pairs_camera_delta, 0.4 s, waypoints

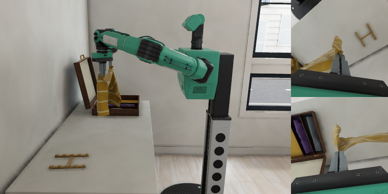R -246 -230 1824, -2 97 24, 1 24 -97, 2. L -241 -129 1459, -3 97 25, -69 16 -70, 3. Base. Camera 686, 2 -97 -25

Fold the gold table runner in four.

R: position x=+0 y=-22 z=-6 grip=+2 | L: position x=+0 y=-23 z=-6 rotation rx=+0.0 ry=-0.1 rz=+0.0 grip=-3 | base forward=+0 left=+0 turn_left=+0.0
